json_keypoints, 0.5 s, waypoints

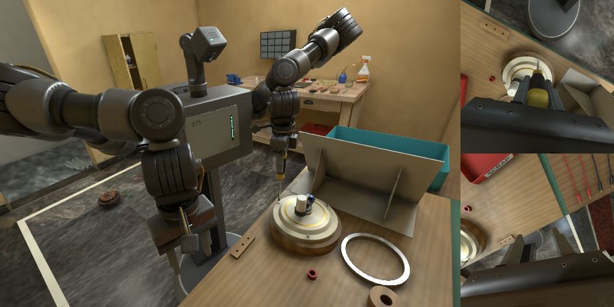R 491 -271 248, 0 0 -100, 0 -100 0, 56. L 352 116 237, 0 0 -100, -50 86 0, 29. Base. Camera 787 -345 634, -75 46 -48, 56 83 -7
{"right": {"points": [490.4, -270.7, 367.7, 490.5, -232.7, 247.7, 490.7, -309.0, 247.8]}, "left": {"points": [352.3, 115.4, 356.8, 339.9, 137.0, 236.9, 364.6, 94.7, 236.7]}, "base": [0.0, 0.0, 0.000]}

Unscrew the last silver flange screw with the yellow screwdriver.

{"right": {"points": [490.1, -270.5, 368.0, 490.4, -232.6, 247.9, 490.6, -308.8, 248.0]}, "left": {"points": [352.3, 115.5, 346.6, 348.7, 125.1, 226.6, 356.3, 106.6, 226.6]}}
